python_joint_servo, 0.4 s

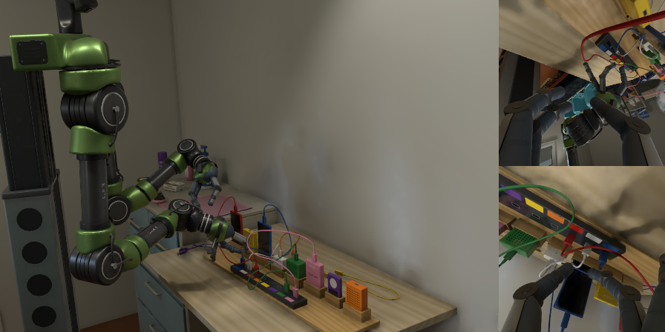R joints -48 -14 112 -64 -69 -74, 460 -2 106, 61 21 -76, -68 64 -36, 64, tips 0 -21 146, 12 103 128, -12 16 146. L joints 25 -7 126 71 -101 160, 382 167 228, -17 -67 -72, 81 -51 29, 31, tips 0 21 146, 12 -33 147, -12 -21 147. Torso joints 628. Base. Camera 147 -1555 748, 22 95 -23, 97 -23 -5
right.servo_j([-0.838, -0.240, 1.963, -1.115, -1.201, -1.289])
right.gripper.move(0.064)
right.move_thumb(0.000, -0.021, 0.146)
right.move_index(0.012, 0.103, 0.128)
right.move_middle(-0.012, 0.016, 0.146)
left.servo_j([0.439, -0.117, 2.203, 1.244, -1.757, 2.796])
left.gripper.move(0.031)
left.move_thumb(0.000, 0.021, 0.146)
left.move_index(0.012, -0.033, 0.147)
left.move_middle(-0.012, -0.021, 0.147)
torso.move(0.628)
base.move(0.000, 0.000, 0.000)

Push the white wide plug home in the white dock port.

right.servo_j([-0.834, -0.231, 1.933, -1.120, -1.184, -1.270])
right.gripper.move(0.063)
right.move_middle(-0.012, 0.015, 0.146)
left.move_index(0.012, -0.033, 0.148)
